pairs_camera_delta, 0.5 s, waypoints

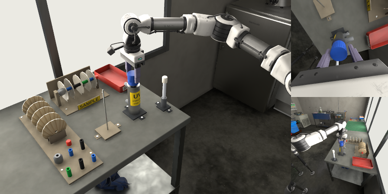R -51 -85 1111, 0 81 59, -55 -49 67, 56. Base. Camera 1572, -1 -80 -60

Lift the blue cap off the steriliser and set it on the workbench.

position x=+0 y=+0 z=+0 rotation rx=+0.4 ry=+48.3 rz=+35.7 | base forward=+0 left=+0 turn_left=+0.0
